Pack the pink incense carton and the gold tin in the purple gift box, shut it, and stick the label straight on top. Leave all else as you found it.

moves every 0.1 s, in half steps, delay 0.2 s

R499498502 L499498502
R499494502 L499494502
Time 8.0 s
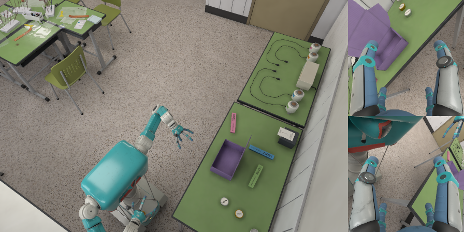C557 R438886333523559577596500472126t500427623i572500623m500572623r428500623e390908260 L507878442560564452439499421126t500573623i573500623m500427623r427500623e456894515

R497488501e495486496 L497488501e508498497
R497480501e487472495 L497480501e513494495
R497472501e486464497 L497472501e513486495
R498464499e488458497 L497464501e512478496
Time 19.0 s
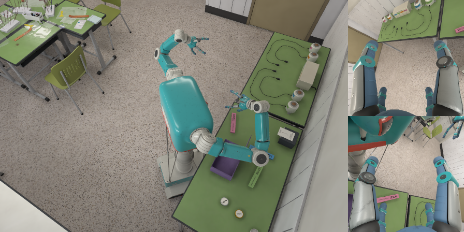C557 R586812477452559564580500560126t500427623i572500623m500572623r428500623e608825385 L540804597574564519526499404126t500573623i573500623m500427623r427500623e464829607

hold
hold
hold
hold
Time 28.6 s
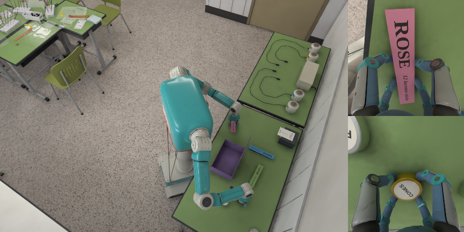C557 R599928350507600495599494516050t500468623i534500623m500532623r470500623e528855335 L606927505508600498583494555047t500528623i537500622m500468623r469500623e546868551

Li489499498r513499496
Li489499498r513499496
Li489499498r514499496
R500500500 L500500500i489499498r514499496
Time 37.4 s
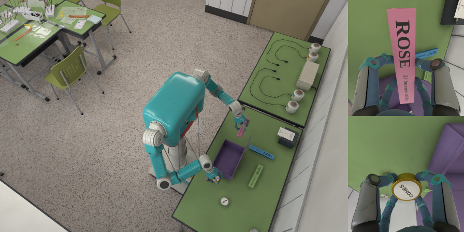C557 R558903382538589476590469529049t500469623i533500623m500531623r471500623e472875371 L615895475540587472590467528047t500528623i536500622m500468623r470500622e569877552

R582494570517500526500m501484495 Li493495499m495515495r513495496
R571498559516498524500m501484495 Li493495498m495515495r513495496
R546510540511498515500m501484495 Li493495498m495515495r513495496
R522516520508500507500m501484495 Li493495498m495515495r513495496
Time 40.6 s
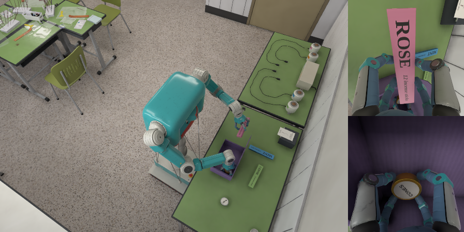C557 R583926405514599493596489527057t500465622i536500622m500536623r466500623e506869392 L615894475540587472590467528047t500528623i536500622m500468623r470500622e569877552

Li493495499m495515495r513495496
R494500500t500494502i508500502 L496496498496506500500i493495499m495515495r513495496e507492514
R494492500 L493494497492512503500i493495499m495515495r513495496e514482529
R493480501 L489490495487520505500i493495499m495515496r513495496e509482536
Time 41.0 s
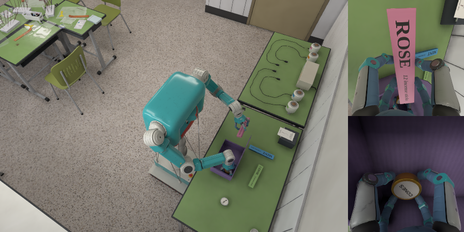C557 R583926405514599492596489527059t500464622i537500622m500536623r466500623e506869392 L615894475540587472590467528047t500528623i536500622m500468623r470500622e569877552

R495470502500500500500t500501500i503500500 L484486491480528507500i493495499m495515496r513495496e498486536
R495462502t500504499i495500499m500501500r498500500 L479486487473536508500i493495498m495515495r513495496
R495454502i493500499 L478484485469544511500i493495498m495515495r513495496
R494450504r498500500 L474484483467550512500i493495498m495515495r513495496
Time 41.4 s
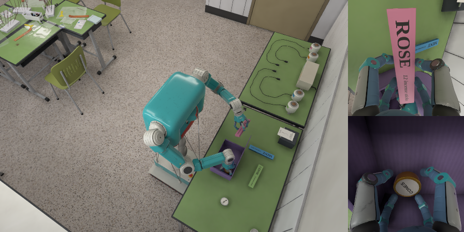C557 R582923405513599493596489527064t500459624i545500624m500536623r466500623e505869391 L613893473532585458595473518047t500528623i536500622m500468623r470500622e571874558

R494450504 L473482481462552513500i493495499m495515495r513495496
R493448501i498500500r499500500 L472482478459552516500i493495499m495515495r513495496
R491448501501500498500t500503500i498500500m500497500r503500500 L471482475456548519500i493495499m495515495r513495496e494508493
R489450495502500496500t500511500i490500500m500489500r511500500 L470484473450542521500i493495498m495515495r513495496e485522474
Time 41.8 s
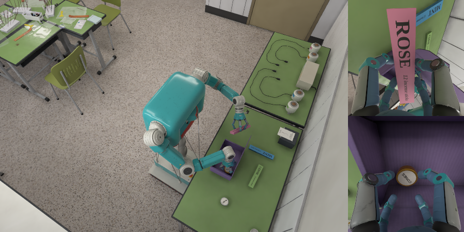C557 R581913406513599492596489527061t500462623i538500623m500537623r464500623e505868389 L607890469505573432598483488047t500528623i536500622m500468623r470500622e570871566

R486452492505500493500t500512500i488500500m500488500r512500500 L468486472447536524500i493495498m495515495r513495496e479532461
R482454486506500491500t500505500i488500500m500494500r505500500 L467488469446532528500i493495498m495515495r513495496e477536450
R479456483506500490500t500505500i495500500m500494500r505500500 L466488467445526529500i493495499m495515495r513495496e474538437
R478456480507500488500t500502499m500498499r502500499 L463490463447514535500i493495499m495515495r513495496
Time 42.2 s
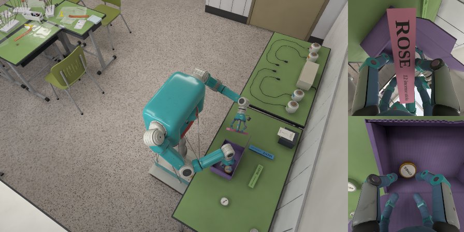C557 R580903405515599494596487526049t500469623i533500623m500531623r469500623e504868386 L601887463474547416593488465047t500528623i536500622m500468623r470500622e568874562

R479458478508500486500t500506498i495500498m500492498r508500498 L456494458452500543500i493495499m495515495r513495496
R477460478508498486500t500501500i498500500m500498500r502500500 L454498453467482549500i493495499m495515495r513495496
R478460476509498484500t500504499i493500498m500494498r506500498 L455502451481468551500i493495499m495515495r513495496
R480460475510500485500t500499501i501500501m500502501r498500501 L459506453506460543500i493495498m495515495r513495496
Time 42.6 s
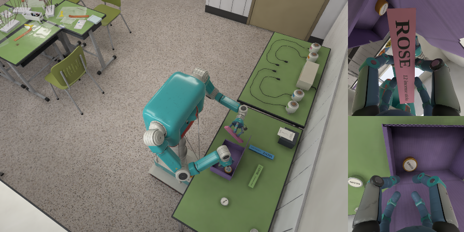C557 R575893401525597500594476525034t500476622i525500623m500524623r476500622e498870381 L592884454456496410590497456047t500528623i536500622m500468623r470500622e559883548

R481460473510500485500 L464508455528458533500i493495498m495515495r513495496e417508514
R484466476510498487500 L475506466537464521500i493495498m495515495r513495496e454500529
R487472479509498489500 L483506474538472513500i493495499m495515495r513495496e499492539
R491476479508500490500 L488506478535478510500i493495499m495515495r513495496
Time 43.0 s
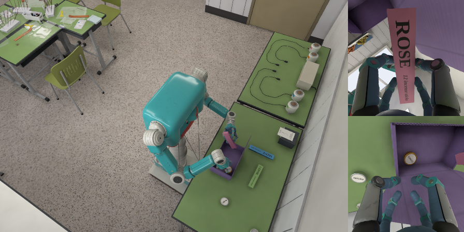C557 R571885395536593507590463523032t500477623i523500623m500522623r478500623e491871377 L584885443486489402595527483047t500528623i536500622m500468623r470500622e539888546

R494476478510500491500 L489502480536484506500i493495499m495515495r513495496
R490476477513498490500 L489504478540488501500i493495499m495515495r513495496
R491476475513498490500 L491508479546488499500i493495498m495515495r513495496
R495478470515498489500 L494514478554488500500i493495498m495515495r513495496
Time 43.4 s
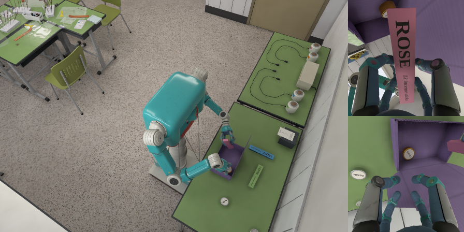C557 R569879391543589514587455521034t500476623i524500623m500524623r476500623e487872374 L581887438503516401593535508047t500528623i536500622m500468623r470500622e540887551

R498478462518498488500 L495516474563490500500i493495498m495515495r513495496e519508415
R504484458522498489500 L496518472568494497500i493495499m495515495r513495496e550500410
R510492459523498492500 L498520473568498497500i493495499m495515495r513495496e575488407
R514500465521498496500 L498520473567504499500i493495499m495515495r513495496e597474410
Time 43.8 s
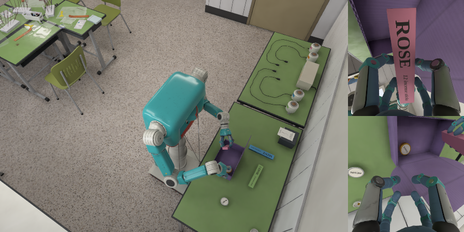C557 R568875384550583525582446516034t500476623i524500623m500524623r476500623e483872372 L579891433510552415592527528047t500528623i536500622m500468623r470500622e539889536

R517506468519498497500 L498520473567510499500i493495499m495515495r513495496e613456412
R519510473516500498500 L499520476565512500500i493495499m495515495r513495496e616440418
R520510478513500499500 L500520478560512501500i493495498m495515495r513495496e606430420
R516510483513500501500 L499516482551510501500i493495498m495515495r513495496e577434428
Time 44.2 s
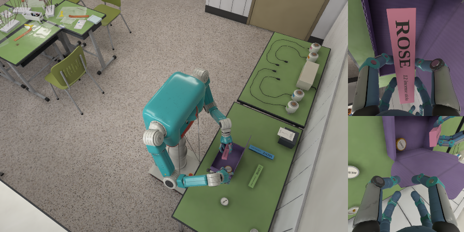C557 R571874377553577537580441509034t500476623i524500623m500524623r476500623e483871370 L579896428510583446593511535047t500528623i536500622m500468623r470500622e559883516

R512510486511500500500 L499512487540508501500i493495498m495514495r513495496e550444436
R511506489507500499500 L497514490528506501500i493495499m495514495r513495496e531458456
R508504490504500500500 L498522495517504500500i493495499m495514495r513495496e522472477
L499518497i493495499m495514495r513495496e514486493
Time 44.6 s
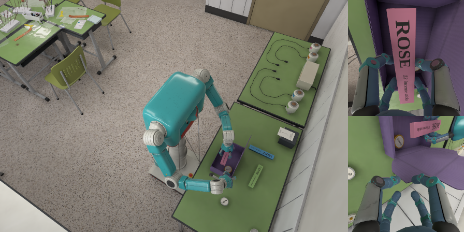C557 R575877372552572545580440503034t500476623i524500623m500524623r476500623e485870370 L579901425508598484595497530047t500528623i536500622m500468623r470500622e576870501

R500498500502500501500 Li493495499m495514496r513495496
Li493495499m495514496r513495496
Li493495499m495514496r513495496
Li493495498m495515495r513495495
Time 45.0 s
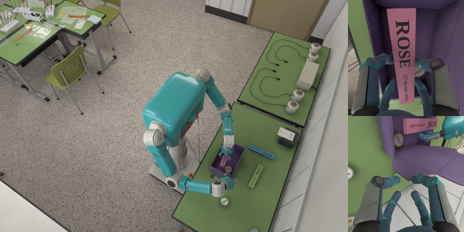C557 R576879371553571547580440501034t500476623i524500623m500524623r476500623e487869370 L579905424507600495596494527047t500528623i536500622m500468622r470500622e579866498

Li493495498m495515495r513495496
L497504501500502500500i493495498m495514495r513495496
L494522500500506500500i493495498m495514495r513495496e507496503
L494544500500510500500i493495499m495514496r513495496e515492506
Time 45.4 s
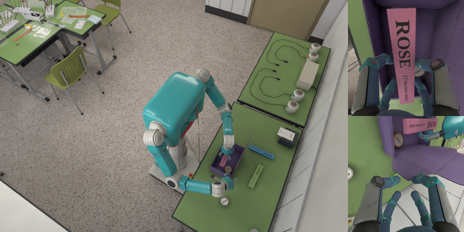C557 R576879371552571548580440501034t500476623i524500623m500524623r476500623e487869370 L579905424507600495596494527047t500528623i536500622m500468623r470500622e579866498

L496562500500508500500i493495499m495514496r513495496e515492506
L497570503500504500500i493495499m495514496r513495496e502500505
L497562503i493495498m495514495r513495496
L496548500i493495498m495514495r513495496
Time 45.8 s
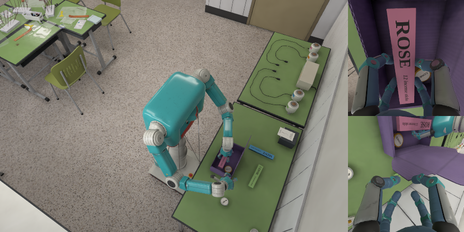C557 R576879371552571548580440501034t500476623i524500623m500524623r476500623e487869370 L578912424507600495597494522047t500528623i536500622m500468622r470500622e581865499

L497534501i493495498m495514495r513495496
L500522500t500497499i496497500m497509498r508497498
Lt500499500i499499500m499502500r502499500
L499504502t500501500i501500501m500499500r499500500
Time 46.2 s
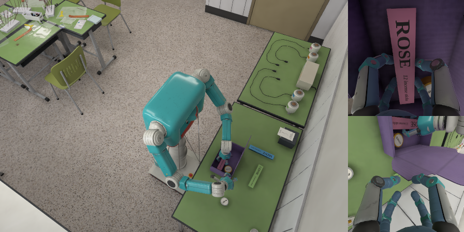C557 R576879371552571548580440501034t500476623i524500623m500524623r476500623e487869370 L578926424507600495598495521047t500528623i536500622m500468622r470500622e579866499

Lt500503500i503500501m500498500r498500500
Lt500504500i504500501m500497500r497500500
Lt500504500i505500501m500496500r497500500
Li506500501r497500500
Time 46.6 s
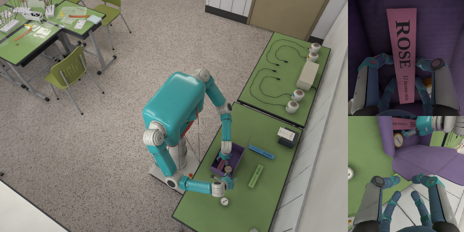C557 R576879371552571547580440501034t500476623i524500623m500524623r476500623e487869370 L578926424507600495598495521049t500530623i536500622m500467622r468500623e579866499

Li507500501m500495501
hold
Li508500502m500495501
Li509500502r501500500
